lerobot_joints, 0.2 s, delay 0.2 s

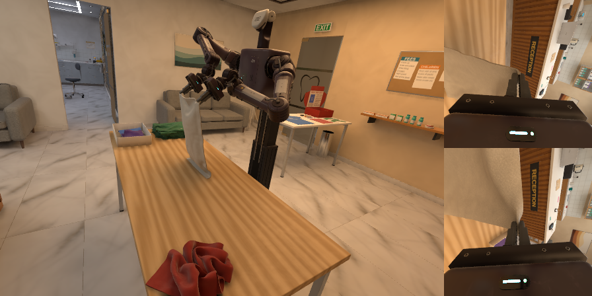R joints 126 31 -126 132 -64 -38 96, 506 -124 1242, 77 0 -63, 63 0 77, 4. L joints 40 40 -68 132 73 -93 90, 506 130 1243, 77 0 -63, 63 0 77, 4. Torso joints 942. Base. Camera 956 1106 1423, -50 -79 -36, -86 49 11
{"right_j1.pos": 125.7, "right_j2.pos": 31.2, "right_j3.pos": -125.5, "right_j4.pos": 132.3, "right_j5.pos": -63.9, "right_j6.pos": -38.3, "right_j7.pos": 96.0, "right_grip.pos": 3, "left_j1.pos": 39.5, "left_j2.pos": 39.7, "left_j3.pos": -67.6, "left_j4.pos": 131.9, "left_j5.pos": 73.2, "left_j6.pos": -93.4, "left_j7.pos": 89.8, "left_grip.pos": 3, "t1.pos": 942.2, "forward.pos": 0.0, "left.pos": 0.0, "turn_left.pos": 0.0}

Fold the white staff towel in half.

{"right_j1.pos": 116.3, "right_j2.pos": 32.8, "right_j3.pos": -126.3, "right_j4.pos": 122.0, "right_j5.pos": -54.9, "right_j6.pos": -41.6, "right_j7.pos": 82.1, "right_grip.pos": 0, "left_j1.pos": 16.9, "left_j2.pos": 18.7, "left_j3.pos": -41.5, "left_j4.pos": 121.6, "left_j5.pos": 62.9, "left_j6.pos": -79.7, "left_j7.pos": 71.3, "left_grip.pos": 1, "t1.pos": 941.5, "forward.pos": -0.1, "left.pos": 0.0, "turn_left.pos": 0.0}
